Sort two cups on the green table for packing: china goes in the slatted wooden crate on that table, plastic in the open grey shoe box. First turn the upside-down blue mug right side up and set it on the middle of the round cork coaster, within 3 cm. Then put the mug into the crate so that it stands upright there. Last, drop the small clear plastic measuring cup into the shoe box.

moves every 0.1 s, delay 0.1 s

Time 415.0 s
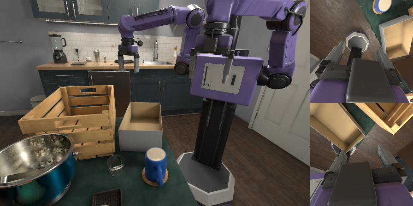C523 R465537447500600500415500552094e547468457 L543526365500600500415500552094e619473401

hold
R501501496499499500500
R503503491499497500500 L500500499501500501500
R507507480497493500500 L500500498501500502500
R511511468496488500500 L500499497502500504500
R515516455494483500500 L500499496503500505500
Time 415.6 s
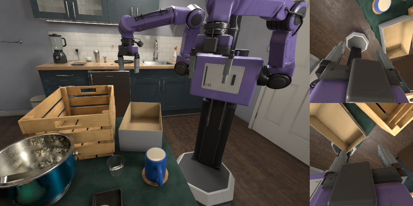C523 R466537445500600499413501550094e548468457 L543526365499600500415499552094e620473401

R518520444493479499500e503503493 L499499495504500507500
R520523437492477499500e501504492 L499499495504500507500
R522524433491476499500e497504493 L499499494504500507500
R523525433491476499500e491501499 L499499494504500507500
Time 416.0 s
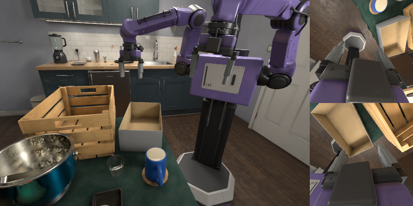C523 R472544427502600491404504528094e549469455 L543526363492600504415491552094e623472398

R523524433490476499500 L499498494504500508500
R523523433490475499500 L499499495504500508500
R523523432490475499500 L499499495504500508500
R523524432490475499500 L499498494504500508500
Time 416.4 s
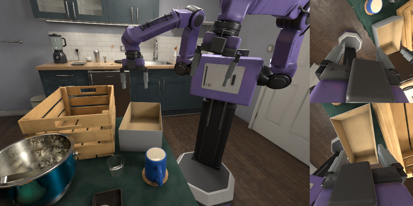C523 R480552406507598483400507502094e544470453 L543526362484598508416482552094e627472395

R523524432490475499500e482513481 L499499494504500507500
R523524433490476499500 L499498494505500507500
R523523433490476500500 L499498494505500507500
R523525434490476500500 L499498494504500508500
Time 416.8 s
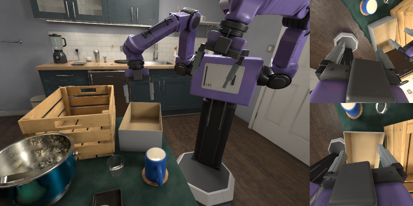C523 R487559385514596476404507474094e539474447 L542525360476596513418473551094e630472392

R523527434490476500500 L499498494504500508500
R522532437491477499500e478532471 L499498495504500507500
R521537440491478499500e478537469 L499498495504500507500
R518541447492480499500e480540470 L499499496503500506500
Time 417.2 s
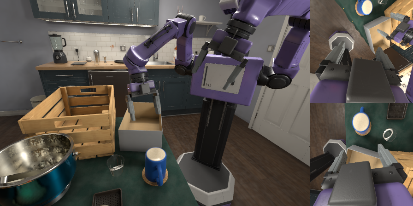C523 R495568365521594472414505450094e532484438 L542525358468593517421464549094e633472390

R516543453492483499500 L499499496503500505500
R513537464494487500500 L500499498502500504500
R509528474495490500500 L500499499502500503500
R505518484
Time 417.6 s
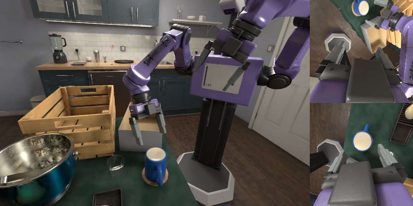C523 R501580351528591470424502435094e527495430 L542525357463591520423458548094e635473388

L500499500
hold
hold
R500500500
